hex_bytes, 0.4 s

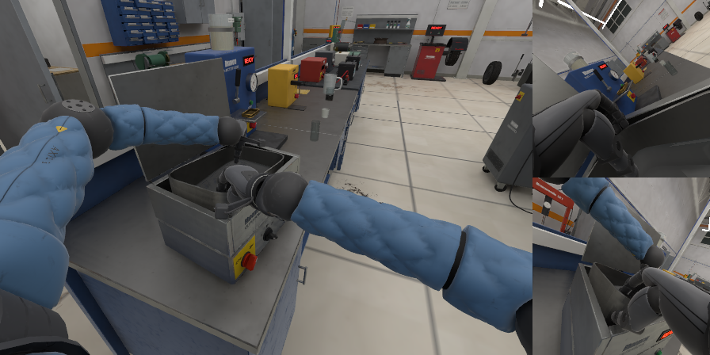R -88 336 433, -39 87 31, -28 -42 86, 12, tips 17 32 123, 25 64 124, 6 57 125, -13 56 121. L -88 352 757, -6 88 47, -4 47 -88, 51, tips 10 10 122, 24 -58 124, 6 -58 126, -13 -54 122. Head 36 32. Camera 566, 0 53 85, 100 0 0

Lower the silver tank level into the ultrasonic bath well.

8007FF7FF800800800FFF80080080080080080080080080080080080075A8104D67579139C473E8028177F2800800800800800800800800800800800
